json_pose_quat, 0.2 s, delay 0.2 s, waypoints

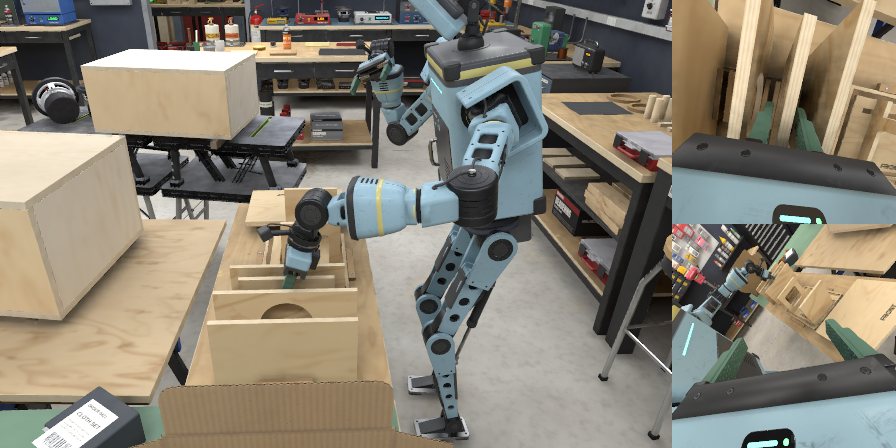R 293 -243 1215, 28 88 -38, 78 -44 -45, 110. L 511 531 948, 34 1 -94, 3 -100 0, 30. Base. Camera 399 1465 1606, 0 -88 -47, -100 0 0
{"right": {"position": [0.293, -0.243, 1.215], "rotation": [0.431, -0.772, -0.306, -0.353], "gripper": 0.110}, "left": {"position": [0.511, 0.531, 0.948], "rotation": [0.001, -0.985, -0.017, -0.171], "gripper": 0.030}, "base": [0.000, 0.000, 0.000]}

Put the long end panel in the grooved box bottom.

{"right": {"position": [0.293, -0.244, 1.215], "rotation": [0.427, -0.775, -0.304, -0.354]}, "left": {"position": [0.511, 0.531, 0.939]}}
